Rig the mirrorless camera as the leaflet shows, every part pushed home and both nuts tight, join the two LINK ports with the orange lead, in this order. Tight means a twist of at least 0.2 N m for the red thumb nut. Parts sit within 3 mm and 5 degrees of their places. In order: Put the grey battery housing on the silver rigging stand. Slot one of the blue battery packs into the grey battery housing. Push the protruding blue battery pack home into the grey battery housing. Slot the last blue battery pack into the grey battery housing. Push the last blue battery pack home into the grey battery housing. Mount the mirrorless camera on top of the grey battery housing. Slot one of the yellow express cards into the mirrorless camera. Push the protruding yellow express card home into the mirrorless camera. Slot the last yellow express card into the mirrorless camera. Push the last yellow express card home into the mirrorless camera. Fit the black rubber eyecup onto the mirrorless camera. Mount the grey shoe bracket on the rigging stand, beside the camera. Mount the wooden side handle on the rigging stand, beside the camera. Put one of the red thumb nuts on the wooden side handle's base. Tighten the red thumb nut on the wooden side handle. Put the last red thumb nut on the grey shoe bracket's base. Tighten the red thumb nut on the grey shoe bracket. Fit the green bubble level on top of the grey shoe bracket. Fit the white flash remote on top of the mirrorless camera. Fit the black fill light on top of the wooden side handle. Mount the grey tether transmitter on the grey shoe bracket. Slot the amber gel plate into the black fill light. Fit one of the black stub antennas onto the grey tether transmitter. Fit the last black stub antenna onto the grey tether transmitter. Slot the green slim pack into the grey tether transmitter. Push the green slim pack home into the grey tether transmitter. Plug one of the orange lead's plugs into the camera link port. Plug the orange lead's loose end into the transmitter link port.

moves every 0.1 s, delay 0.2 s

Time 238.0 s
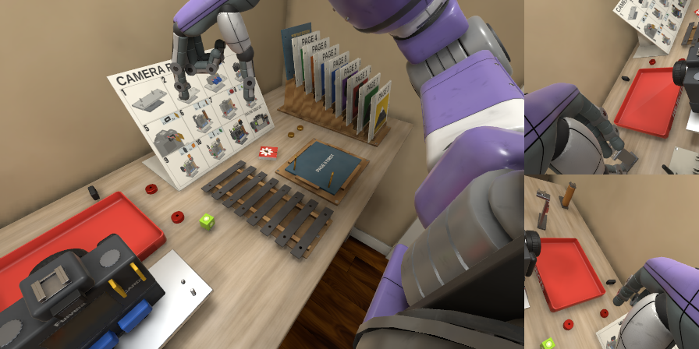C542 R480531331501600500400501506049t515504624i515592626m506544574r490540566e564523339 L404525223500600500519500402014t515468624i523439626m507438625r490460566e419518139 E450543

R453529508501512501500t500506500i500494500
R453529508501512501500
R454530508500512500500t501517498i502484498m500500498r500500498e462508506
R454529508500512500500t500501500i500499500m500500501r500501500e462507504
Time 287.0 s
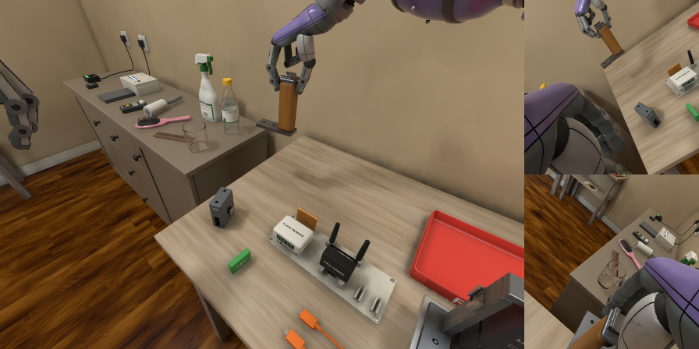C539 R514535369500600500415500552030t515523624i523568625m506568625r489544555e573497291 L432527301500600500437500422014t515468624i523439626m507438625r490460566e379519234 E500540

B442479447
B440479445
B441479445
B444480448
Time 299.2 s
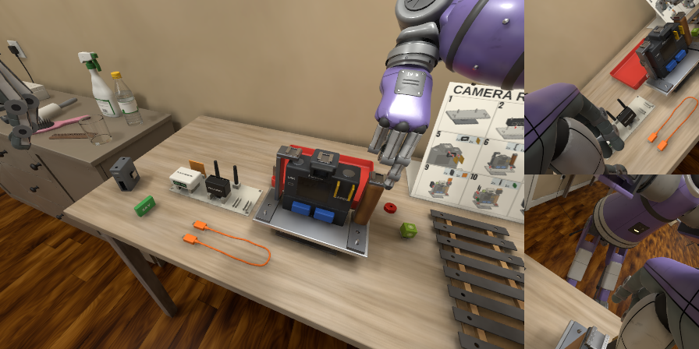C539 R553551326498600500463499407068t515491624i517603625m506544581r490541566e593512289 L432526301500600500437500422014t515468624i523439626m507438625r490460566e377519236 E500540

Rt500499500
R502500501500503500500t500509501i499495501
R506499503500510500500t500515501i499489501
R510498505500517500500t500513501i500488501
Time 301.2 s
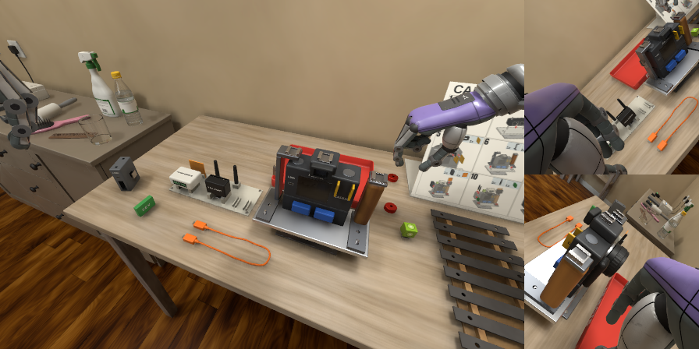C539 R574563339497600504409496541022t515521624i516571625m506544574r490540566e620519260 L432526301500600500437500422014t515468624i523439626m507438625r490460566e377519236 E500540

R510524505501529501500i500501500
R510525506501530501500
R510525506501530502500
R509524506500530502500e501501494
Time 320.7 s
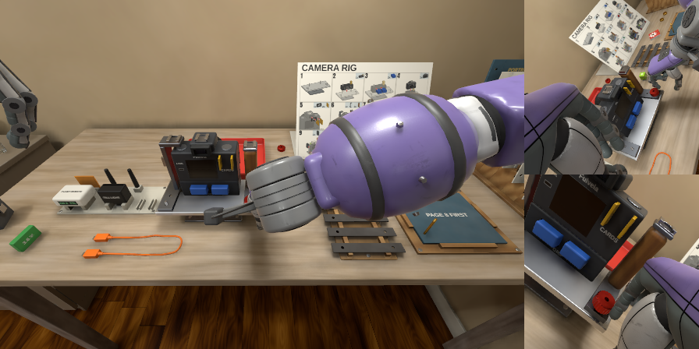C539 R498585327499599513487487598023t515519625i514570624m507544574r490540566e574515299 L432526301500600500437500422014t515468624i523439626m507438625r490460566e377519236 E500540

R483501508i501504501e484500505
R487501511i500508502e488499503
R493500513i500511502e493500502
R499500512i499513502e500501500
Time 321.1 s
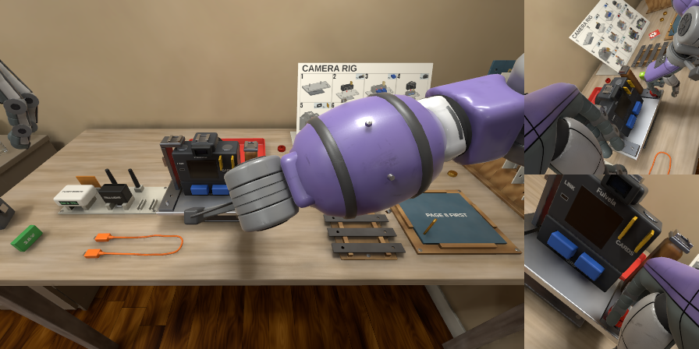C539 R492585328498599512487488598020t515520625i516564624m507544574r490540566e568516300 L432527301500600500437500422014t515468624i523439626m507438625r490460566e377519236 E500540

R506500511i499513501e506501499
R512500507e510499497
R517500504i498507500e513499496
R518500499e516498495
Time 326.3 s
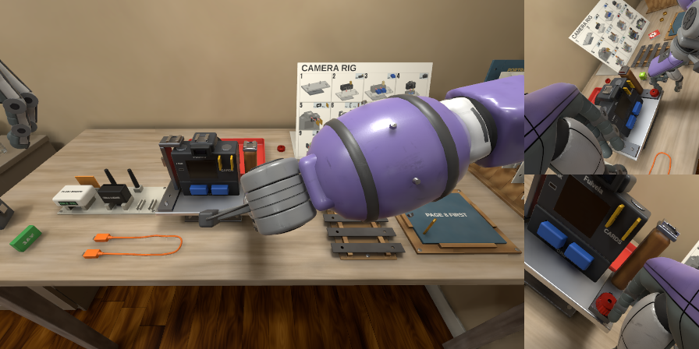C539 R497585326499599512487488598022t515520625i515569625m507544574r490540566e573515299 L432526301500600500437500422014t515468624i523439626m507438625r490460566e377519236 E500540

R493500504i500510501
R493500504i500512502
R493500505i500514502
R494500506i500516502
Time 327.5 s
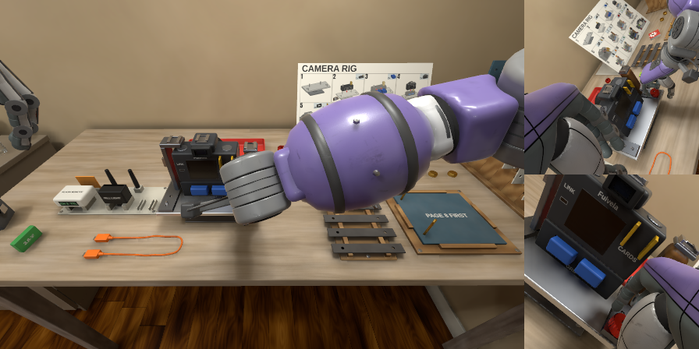C539 R491585331498599512487488598031t515519625i514587626m507544574r490540566e568516300 L432526301500600500437500422014t515468624i523439626m507438625r490460566e377519236 E500540

R505500502i501489500
R506500501
R507500501i500494500
R508501500i500493499
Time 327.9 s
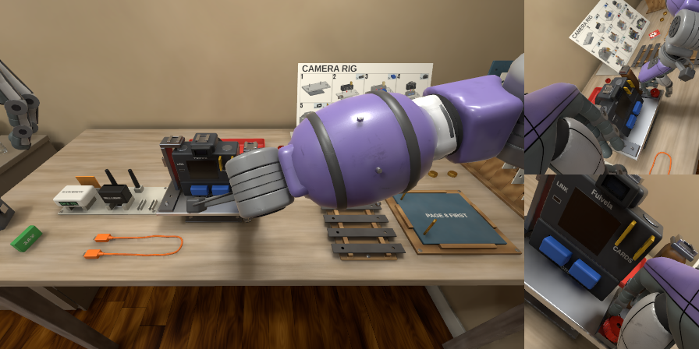C539 R493585332498599512486487598027t515519625i515579626m507544574r490540566e570516300 L432526301500600500437500422014t515468624i523439626m507438625r490460566e377519236 E500540

R508501498
R509502497i499492499
R510502497i498490499e506498497
R509503497i498489499e505497498
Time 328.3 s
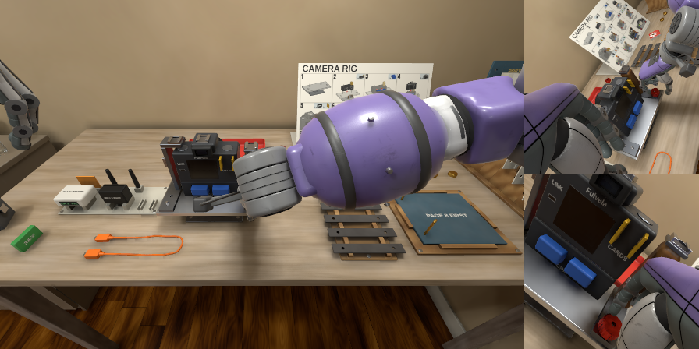C539 R495584332498599513486487598027t515519625i516579626m507544574r490540566e572516299 L432527301500600500437500422014t515468624i523439626m507438625r490460566e377519236 E500540

R507504496i499490499
R506504495
R507504494i501491498
R507504493i501490498
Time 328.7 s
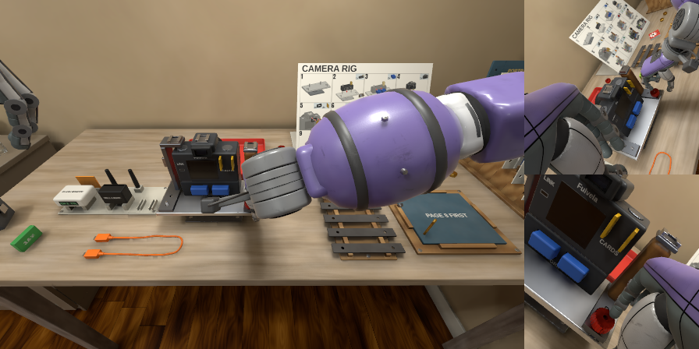C539 R498584331498599514487486598026t515519625i514576626m507544574r490540566e574515298 L432526301500600500437500422014t515468624i523439626m507438625r490460566e377519236 E500540

R505504493
R502503492
R500502493
R499501494i501498500
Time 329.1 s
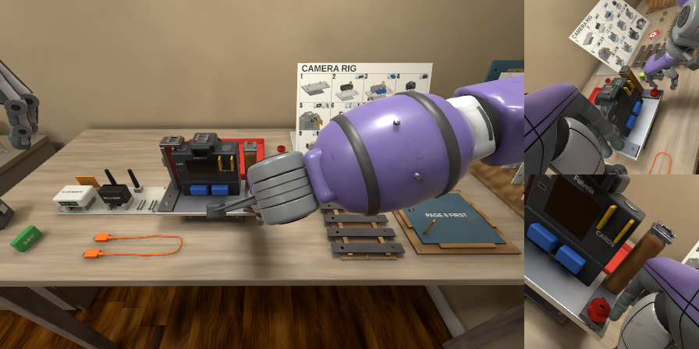C539 R499585329498599513487487598022t515520625i515569624m507544574r490540566e575515298 L432526301500600500437500422014t515468624i523439626m507438625r490460566e377519236 E500540

R497500496i500505502
R496500497i500507502
R495500498
R493500498i500506501
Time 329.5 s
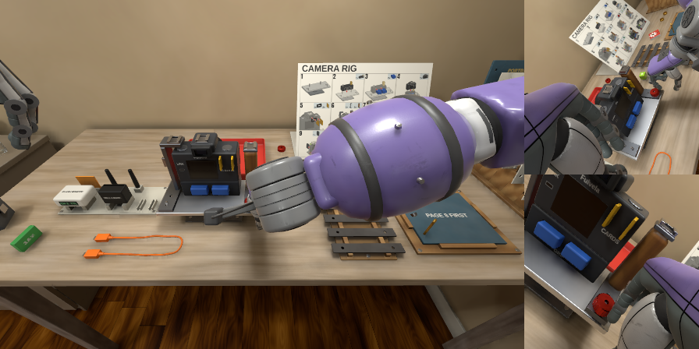C539 R499585327499599512487488598022t515520625i515569625m507544574r490540566e575515298 L432526301500600500437500422014t515468624i523439626m507438625r490460566e377519236 E500540

R491500499i501506501
R489500501i501507500
R487500502
R499500500500499500500i502509501
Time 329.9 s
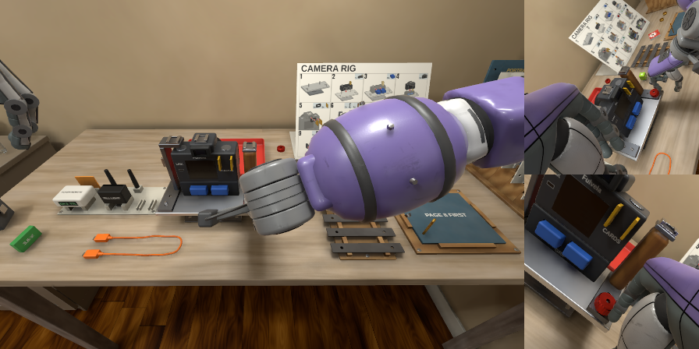C539 R498585327499599512489488599022t515520625i514570625m507544574r490540566e572516299 L432526301500600500437500422014t515468624i523439626m507438625r490460566e377519236 E500540

R500500499500498501500i501511501
Ri501512502
Ri500513501
Ri500513501
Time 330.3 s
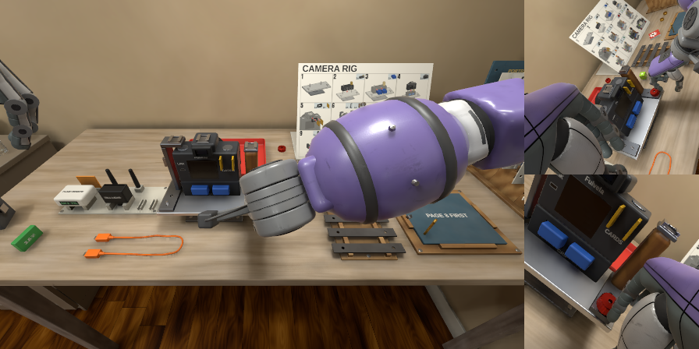C539 R498585326499599512488488598022t515520625i516570625m507544574r490540566e574516299 L432526301500600500437500422014t515468624i523439626m507438625r490460566e377519236 E500540

Ri500513501
R499500501500499500500i499514501
R500500497500498501500i499515501
R503499497500498501500
R509499507i499512500
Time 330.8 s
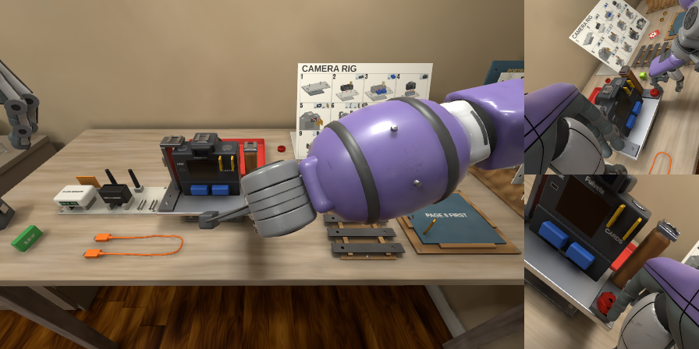C539 R498585325499599512487488598024t515520625i516572625m507544574r490540566e574516299 L432526301500600500437500422014t515468624i523439626m507438625r490460566e377519236 E500540

R512499520
R505500528e505497498
R495501527i500497500
R482499520i500491500
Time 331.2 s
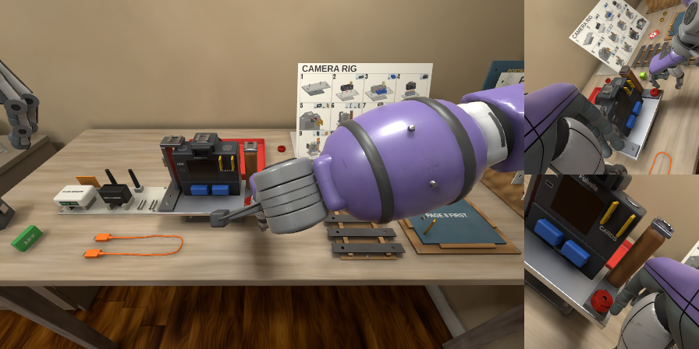C539 R501585329498599512486488598030t515519625i515585626m507544574r490540566e578516297 L432526301500600500437500422014t515468624i523439626m507438625r490460566e377519236 E500540

R478500512i500490500
R484500505
Ri500497500
hold
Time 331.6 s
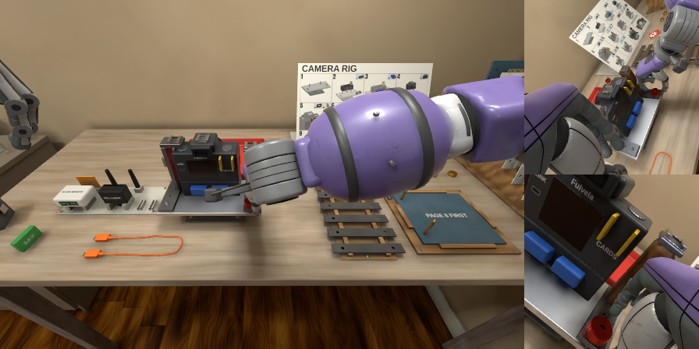C539 R495585337498599512485488598026t515519625i515576626m507544574r490540566e571517300 L432526301500600500437500422014t515468624i523439626m507438625r490460566e377519236 E500540

Ri500499500
R500500500
hold
R501500500
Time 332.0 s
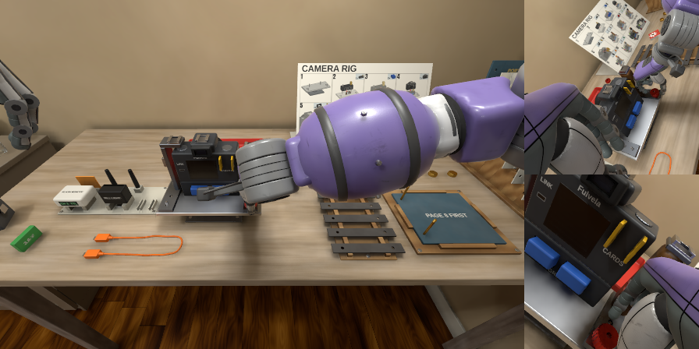C539 R494585337498599512486488598025t515519625i515574626m507544574r490540566e571517300 L432526301500600500437500422014t515468624i523439626m507438625r490460566e377519236 E500540

hold
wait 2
R500501500t500504500i500496500
R500502499500501499500t500506500i500494500
Ri500494500
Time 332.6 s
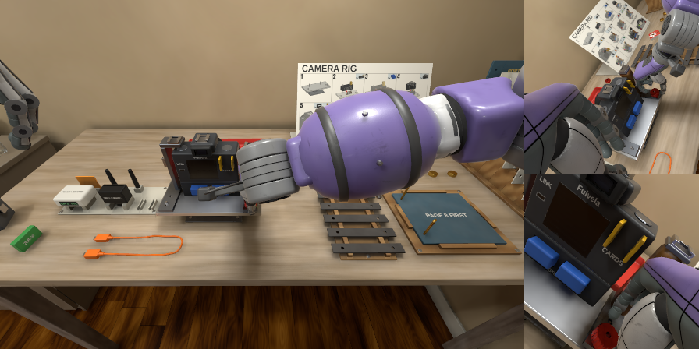C539 R494585337498599512486488598024t515520625i515574626m507544574r490540566e571517300 L432526301500600500437500422014t515468624i523439626m507438625r490460566e377519236 E500540

Rt500505500i500494500
Rt500505500i500494500
Rt500502500i501493500
Rt500502499i500497499
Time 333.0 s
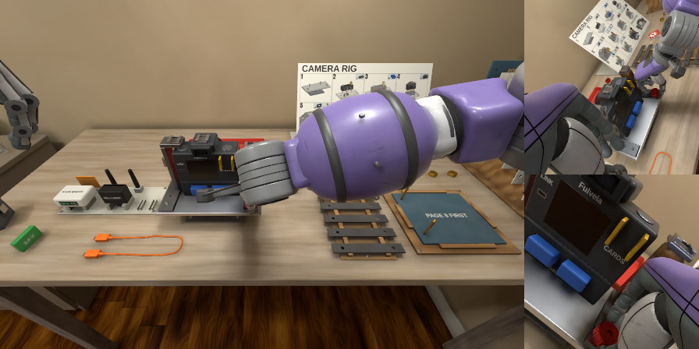C539 R494586336499599512486488598015t515525625i515567626m507544574r490540566e571517300 L432526301500600500437500422014t515468624i523439626m507438625r490460566e377519236 E500540

Rt501520494i503480493m500500499r500500499
Rt504538484i507465483m500500497r500500497
Rt507548474i510456472
Rt507547475m500500497r500500497
Ri510456472m500500497r500500497
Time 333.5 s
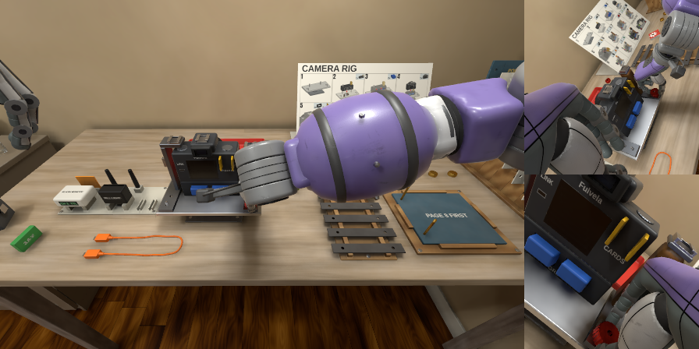C539 R494586336499599512486488598011t515528624i515564625m507544572r490540564e571517300 L432526301500600500437500422014t515468624i523439626m507438625r490460566e377519236 E500540

Rm500500497
Rm500500497r500500497
R500499501500501500500
R500499501500507500500i510454472m500500497r500501497
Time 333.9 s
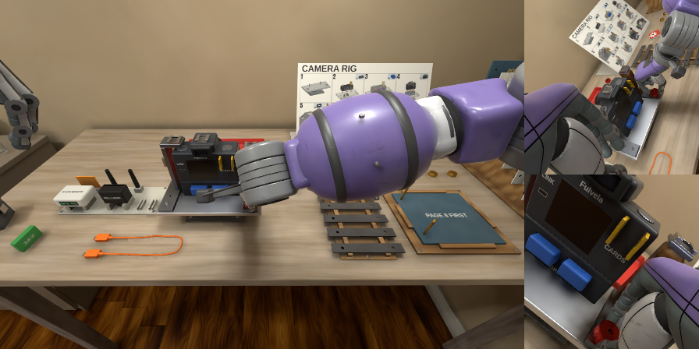C539 R494586336499599512486488598010t515530624i515565625m507544568r490540561e571517300 L432526301500600500437500422014t515468624i523439626m507438625r490460566e377519236 E500540

R499499501501513500500
R499499501501516500500m500500497r500501498e484498504
R500499501501516500500
R501499501500514500500m500501498r500501499
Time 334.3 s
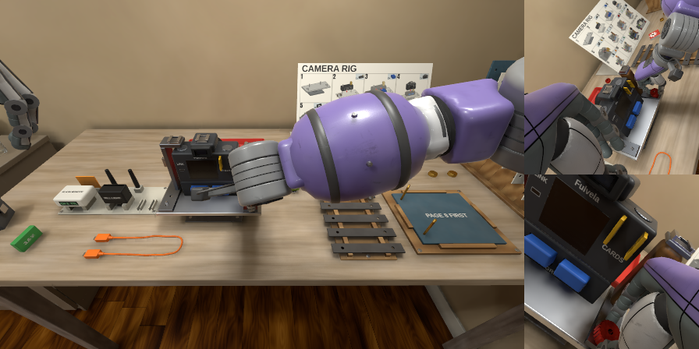C539 R494586336500599512497488599010t512530624i516565625m507544565r490541558e566517301 L432526301500600500437500422014t515468624i523439626m507438625r490460566e377519236 E500540

R501499501500513500500
R501499501500512500500t514544476r500501499
R501499501500512500500
R502499501500512500500
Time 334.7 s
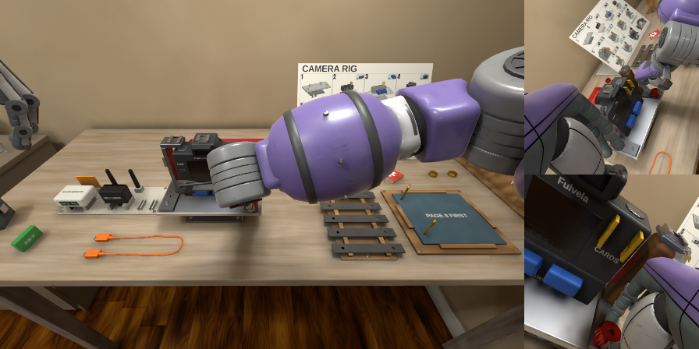C539 R494586336502599512516488598009t508530623i517565625m507545563r490542556e561518302 L432527301500600500437500422014t515468624i523439626m507438625r490460566e377519236 E500540

R502499501501511499500t517545475
R502499500501508499500
R502499500500505500500
R501499501500504500500
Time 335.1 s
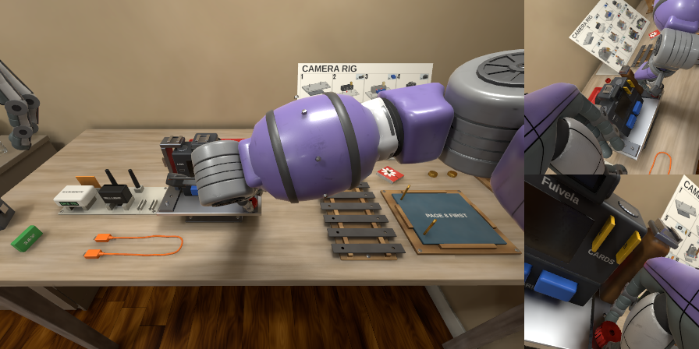C539 R494586336504599512530488595010t509530623i517564625m507545563r490543556e557520303 L432527301500600500437500422014t515468624i523439626m507438625r490460566e377519236 E500540

R501499501500504500500
R501499500500504500500t517545474i509455473
R502499500500504500500
hold
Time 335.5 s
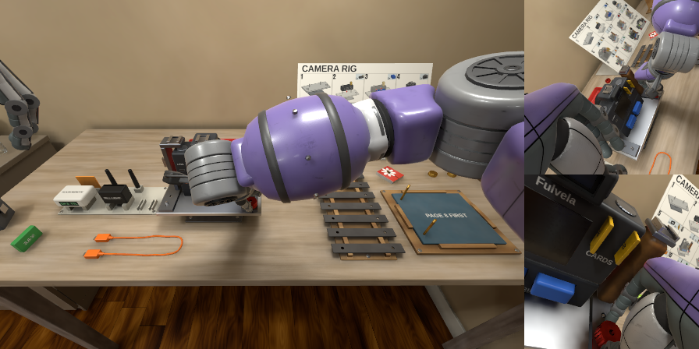C539 R494586336504599511534488593010t510530623i517565625m507545563r490543556e556520303 L432527301500600500437500422014t515468624i523439626m507438625r490460566e377519236 E500540

hold
R500499500500500500500t511536484i506464482
Rt504513496i501486496
R500500500500500500500t500499500i500501500
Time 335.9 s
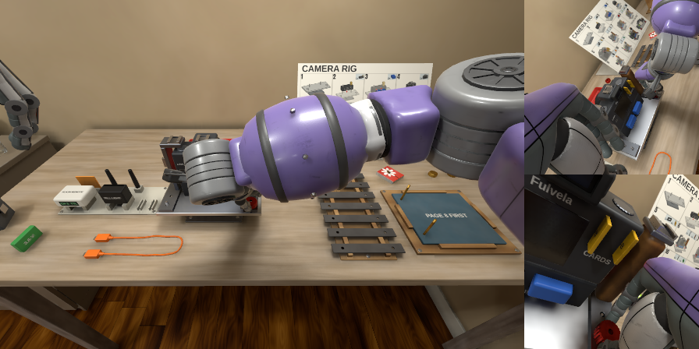C539 R494586336504599511536488592010t513530624i516565625m507545563r490543556e556520303 L432527301500600500437500422014t515468624i523439626m507438625r490460566e377519236 E500540

Rt500499500e497497500
Rt500499500i500502500
Rt500499500i500502500
R500499500t501494500i500505500m500499502r500499502
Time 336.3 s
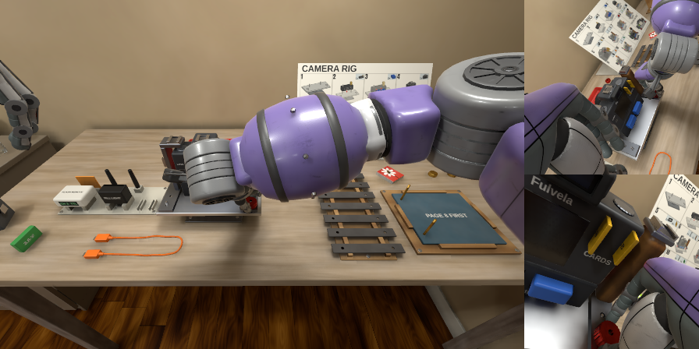C539 R494585336505599511536488593014t512527624i516567625m507545563r490543556e555519303 L432526301500600500437500422014t515468624i523439626m507438625r490460566e377519236 E500540

Rt503492500i500508500m500499505r500499505
Rt502495500i499505500m500498507r500498506
Rt502499500i500501500m499499507r500498506
R500499500i500498500m499500506r500499505
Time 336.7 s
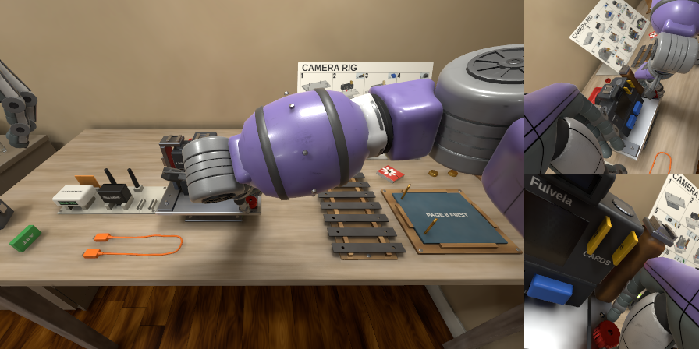C539 R494585336504599511536488593023t514521624i516573625m507544566r490541559e555519303 L432526301500600500437500422014t515468624i523439626m507438625r490460566e377519236 E500540

R500493499i500498500
R500485499r500500502
R504477497500498500500m500500501
R511471495499495500500r500500501
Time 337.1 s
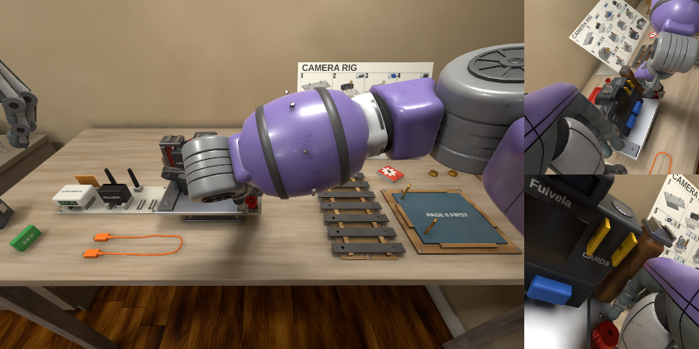C539 R494583336504599511536488593022t515521624i516573625m506543573r490540565e556517302 L432526301500600500437500422014t515468624i523439626m507438625r490460566e377519236 E500540

R524469490499490500500e536478490
R535471485498486499500e550477484
R540472482498484499500e557480478
R542473481497483500500
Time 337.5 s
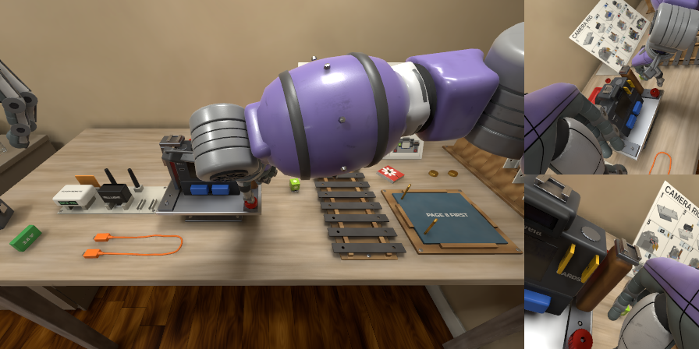C539 R501572333503599510526489596022t515521624i515572625m506543574r490540566e569509299 L432526301500600500437500422014t515468624i523439626m507438625r490460566e377519236 E500540

R541472481498483500500
R541473482498483499500
R541473482497483499500
R541473482497483500500e551501451
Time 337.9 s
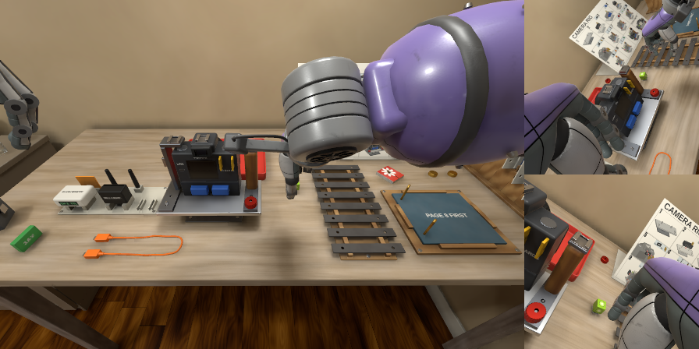C539 R518560325502600508502492600022t515521624i515572625m506543574r490540566e595506285 L432526301500600500437500422014t515468624i523439626m507438625r490460566e377519236 E500540

R542472481498482500500
R542472481498483499500
R542472482497483499500
R541472482497483499500
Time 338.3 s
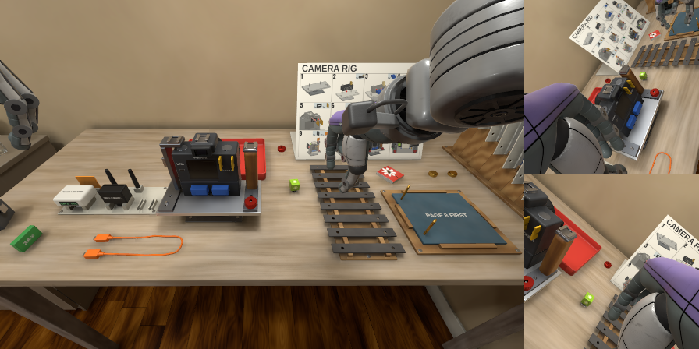C539 R535549318500600506477494597022t515521624i515572625m506543574r490540566e615508265 L432526301500600500437500422014t515468624i523439626m507438625r490460566e377519236 E500540

R541472482498482500500
R541472482498483499500
R542473482497483499500
R540474483497483499500
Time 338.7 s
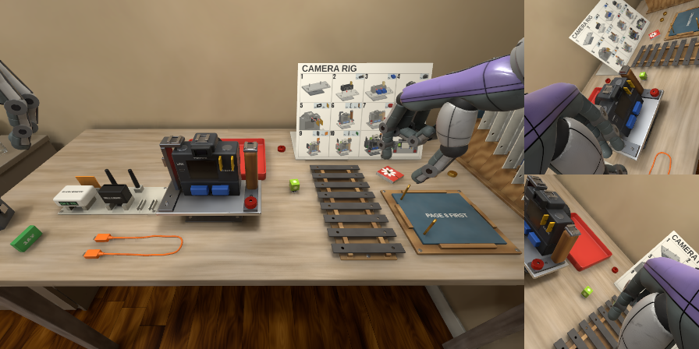C539 R552537310499600503454497589022t515521624i515572625m506543574r490540566e625515247 L432526301500600500437500422014t515468624i523439626m507438625r490460566e377519236 E500540

R533479486498486499500
R523485490498490499500
R511493496
R503498499
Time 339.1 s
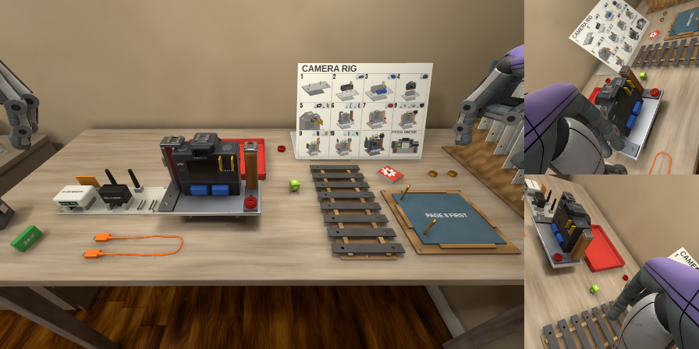C539 R567528304500600501436499577022t515521624i515572625m506543574r490540566e627518239 L432526301500600500437500422014t515468624i523439626m507438625r490460566e377519236 E500540

hold
hold
R500500501 B500499500
B501496501
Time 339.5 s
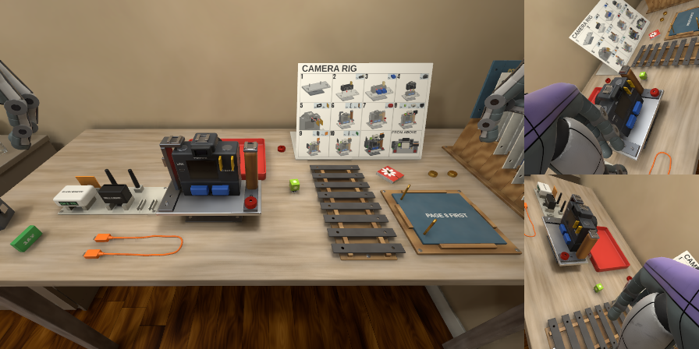C539 R569526303500600500434500575022t515521624i515572625m506543574r490540566e627518239 L432526301500600500437500422014t515468624i523439626m507438625r490460566e377519236 E500540

B503491503
B505487505
B506482506
B507478507
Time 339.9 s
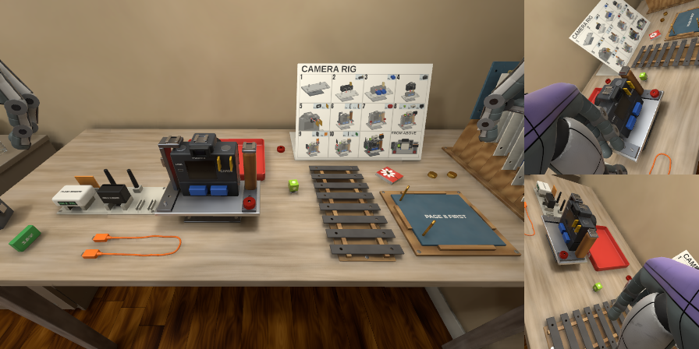C539 R569526303500600500434500576022t515521624i515572625m506543574r490540566e627518240 L432526301500600500437500422014t515468624i523439626m507438625r490460566e377519236 E500540

B509475509
B510471510
B511468511
R501500500 B512466512
